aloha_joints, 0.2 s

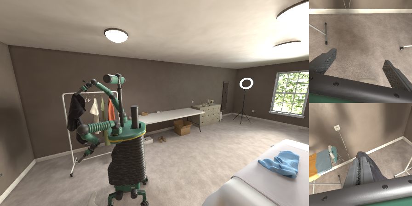R joints 27 25 97 52 113 -82 34, 578 -33 824, 82 9 -57, 12 -99 0, 4. L joints 49 75 34 140 0 -66 131, 456 215 114, 71 0 -71, 0 -100 0, 109. Torso joints 726. Base. Camera -277 1349 916, -9 -98 -17, -100 10 -2
[0.860, 1.309, 0.586, 2.452, -0.006, -1.149, 2.283, 0.99, 0.465, 0.443, 1.686, 0.910, 1.967, -1.424, 0.595, 0.04, 0.726, 0.000, 0.000, 0.000]

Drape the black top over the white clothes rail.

[0.866, 1.309, 0.583, 2.458, -0.017, -1.153, 2.284, 0.99, 0.475, 0.434, 1.694, 0.920, 1.969, -1.423, 0.603, 0.04, 0.726, 0.005, 0.001, -0.009]
